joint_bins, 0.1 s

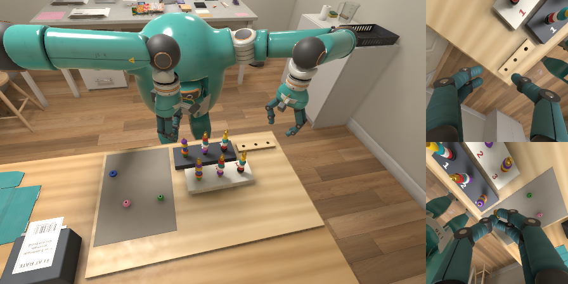R joints 137 62 -83 118 115 -87 119, 401 -81 185, 1 0 -100, 83 -56 1, 0, tips 0 -6 145, 12 8 147, -12 3 146. L joints 109 88 -59 121 -71 99 -83, 419 260 171, 0 1 -100, -82 -58 -1, 50, tips 0 34 145, 12 -33 147, -12 -33 147. Torso joints 379. Base. Camera 840 -95 622, -65 20 -74, 24 97 5

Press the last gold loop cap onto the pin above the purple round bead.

136 123 126 131 131 131 138 0 128 128 128 128 128 128 128 128 128 129 128 128 128 129 129 128 100 128 128 128 128 128 128 128 128 128 127 128 128 128
